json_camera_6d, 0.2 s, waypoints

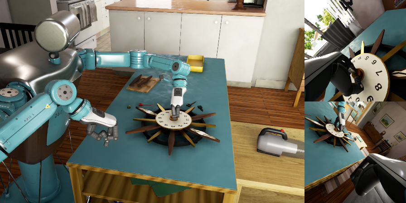R -145 131 805, -1 89 46, 97 -9 21, 0, tips 21 44 80, 17 48 125, 6 43 74. L 100 72 1157, -1 88 47, 9 -47 88, 11, tips 18 -28 106, 18 -65 107, 6 -43 69. Base. Camera 655, 1 -88 -47
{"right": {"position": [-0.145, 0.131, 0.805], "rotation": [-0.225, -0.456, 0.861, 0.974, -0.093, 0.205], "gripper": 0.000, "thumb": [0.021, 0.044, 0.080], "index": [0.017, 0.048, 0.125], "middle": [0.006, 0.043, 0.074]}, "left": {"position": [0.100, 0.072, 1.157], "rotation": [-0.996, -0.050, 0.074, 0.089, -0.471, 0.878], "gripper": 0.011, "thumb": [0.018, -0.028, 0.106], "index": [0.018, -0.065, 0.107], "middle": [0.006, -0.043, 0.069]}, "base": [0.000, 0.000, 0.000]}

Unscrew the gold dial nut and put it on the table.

{"right": {"position": [-0.145, 0.131, 0.805], "rotation": [-0.225, -0.455, 0.861, 0.974, -0.093, 0.205], "gripper": 0.000, "thumb": [0.022, 0.045, 0.081], "index": [0.017, 0.048, 0.125], "middle": [0.006, 0.044, 0.074]}, "left": {"position": [0.100, 0.071, 1.159], "rotation": [-0.946, 0.143, -0.291, -0.324, -0.452, 0.831], "gripper": 0.000, "thumb": [0.018, -0.031, 0.105], "index": [0.019, -0.058, 0.105], "middle": [0.006, -0.043, 0.067]}, "base": [0.000, 0.000, 0.000]}
